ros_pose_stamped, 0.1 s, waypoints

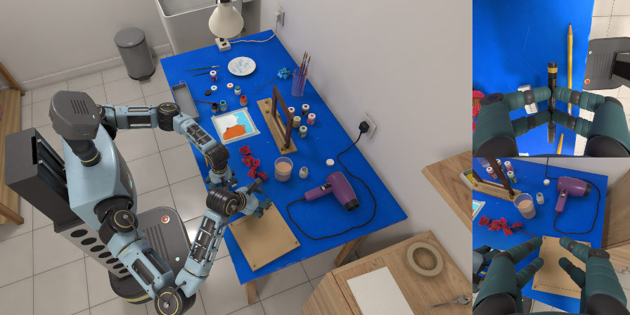R 519 -300 207, 62 17 -77, 26 -96 -1, 24, tips 19 -20 131, 19 20 131, -19 20 131, -19 -20 131. L 443 -105 39, 0 0 -100, -100 7 0, 1, tips 19 9 107, 19 -8 107, -19 -8 107, -19 9 107. Base. Camera 304 -738 1185, 18 53 -83, 93 -38 -5
right_pose: {position: {x: 0.5194, y: -0.3003, z: 0.2072}, orientation: {x: -0.932, y: -0.123, z: -0.337, w: 0.049}}
right_gripper: {position: 0.0239}
right_thumb: {thumb_x: 0.0189, thumb_y: -0.0204, thumb_z: 0.1307}
right_index: {index_x: 0.0186, index_y: 0.0197, index_z: 0.1314}
right_middle: {middle_x: -0.0186, middle_y: 0.0198, middle_z: 0.1310}
right_ring: {ring_x: -0.0186, ring_y: -0.0201, ring_z: 0.1309}
left_pose: {position: {x: 0.4433, y: -0.1050, z: 0.0387}, orientation: {x: 0.682, y: -0.731, z: 0.000, w: 0.000}}
left_gripper: {position: 0.0013}
left_thumb: {thumb_x: 0.0186, thumb_y: 0.0094, thumb_z: 0.1072}
left_index: {index_x: 0.0186, index_y: -0.0081, index_z: 0.1071}
left_middle: {middle_x: -0.0186, middle_y: -0.0082, middle_z: 0.1075}
left_ring: {ring_x: -0.0186, ring_y: 0.0091, ring_z: 0.1074}
base: {forward: 0.0000, left: 0.0000, turn_left: 0.000}

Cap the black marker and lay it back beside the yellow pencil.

right_pose: {position: {x: 0.5192, y: -0.3005, z: 0.2071}, orientation: {x: -0.932, y: -0.122, z: -0.338, w: 0.056}}
right_gripper: {position: 0.0238}
right_thumb: {thumb_x: 0.0189, thumb_y: -0.0203, thumb_z: 0.1306}
right_index: {index_x: 0.0186, index_y: 0.0197, index_z: 0.1315}
right_middle: {middle_x: -0.0186, middle_y: 0.0190, middle_z: 0.1306}
right_ring: {ring_x: -0.0186, ring_y: -0.0201, ring_z: 0.1311}
left_pose: {position: {x: 0.4436, y: -0.1047, z: 0.0115}, orientation: {x: 0.682, y: -0.731, z: 0.000, w: 0.000}}
left_gripper: {position: 0.0000}
left_thumb: {thumb_x: 0.0186, thumb_y: 0.0004, thumb_z: 0.1012}
left_index: {index_x: 0.0186, index_y: 0.0059, index_z: 0.0951}
left_middle: {middle_x: -0.0186, middle_y: 0.0068, middle_z: 0.0905}
left_ring: {ring_x: -0.0186, ring_y: -0.0059, ring_z: 0.0949}
